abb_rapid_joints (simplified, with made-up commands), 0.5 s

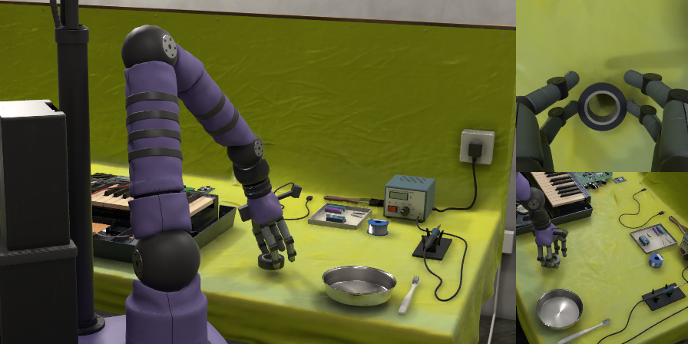R joints -95 22 -57 127 10 28 128, 392 250 41, 32 -3 -95, -9 -100 0, 46, tips 19 -31 146, 18 31 147, -18 34 147, -18 -34 146. Torso joints 349. Camera -350 -1313 672, 39 89 -25, 92 -40 2
MoveAbsJ [-94.8,21.7,-57.4,127.4,10.1,27.6,128.4], v10, fine, tool0;
g_MoveTo 46.3;
Set_thumb [18.6,-31.1,146.4];
Set_index [18.4,31.2,146.5];
Set_middle [-18.4,33.8,146.8];
Set_ring [-18.4,-34.1,146.5];
Set_torso [349.2];

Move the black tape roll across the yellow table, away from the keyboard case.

MoveAbsJ [-89.1,22.1,-52.5,129.3,11.8,23.0,122.4], v50, fine, tool0;
g_MoveTo 46.7;
Set_thumb [18.6,-31.6,146.6];
Set_index [18.4,31.4,146.3];
Set_middle [-18.4,18.2,143.3];
Set_ring [-18.4,-17.5,143.5];
